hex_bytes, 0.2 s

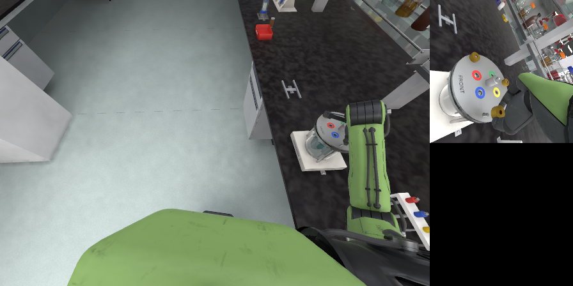R 506 519 305, 23 94 -25, 73 -1 68, 11, tips 16 29 124, 15 65 125, 7 46 63, -10 43 56. Base. Camera 1589, 0 87 49, 100 0 0

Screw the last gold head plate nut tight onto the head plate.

83280787D7EA80C808FFF800800800800800800800800800800800800800800800
